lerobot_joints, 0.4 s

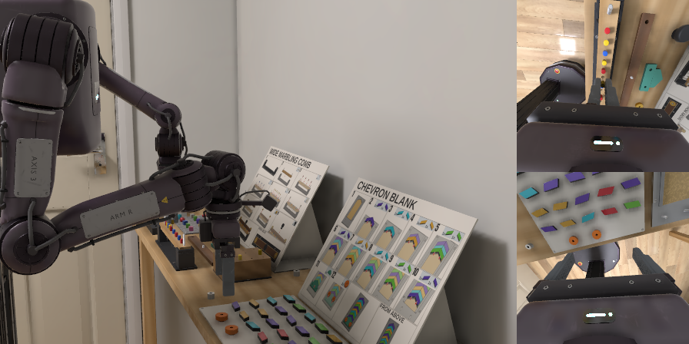R joints -11 1 -19 118 -9 -107 27, 360 -104 124, 0 0 -100, 0 -100 0, 110. L joints 85 98 -119 104 -57 -7 13, 285 500 99, 0 0 -100, 99 16 0, 8. Torso joints 847. Base. Camera 229 -1284 531, 16 97 -17, 99 -17 -1
{"right_j1.pos": -11.5, "right_j2.pos": 1.1, "right_j3.pos": -18.5, "right_j4.pos": 117.7, "right_j5.pos": -9.2, "right_j6.pos": -106.7, "right_j7.pos": 27.2, "right_grip.pos": 100, "left_j1.pos": 84.9, "left_j2.pos": 98.0, "left_j3.pos": -118.7, "left_j4.pos": 104.4, "left_j5.pos": -56.7, "left_j6.pos": -7.1, "left_j7.pos": 13.4, "left_grip.pos": 7, "t1.pos": 847.2, "forward.pos": 0.0, "left.pos": 0.0, "turn_left.pos": 0.0}

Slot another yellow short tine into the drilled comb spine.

{"right_j1.pos": -11.4, "right_j2.pos": 1.0, "right_j3.pos": -18.5, "right_j4.pos": 117.7, "right_j5.pos": -9.2, "right_j6.pos": -106.7, "right_j7.pos": 27.2, "right_grip.pos": 100, "left_j1.pos": 83.4, "left_j2.pos": 96.2, "left_j3.pos": -120.3, "left_j4.pos": 102.8, "left_j5.pos": -53.5, "left_j6.pos": -6.7, "left_j7.pos": 13.5, "left_grip.pos": 0, "t1.pos": 847.2, "forward.pos": 0.0, "left.pos": 0.0, "turn_left.pos": 0.0}
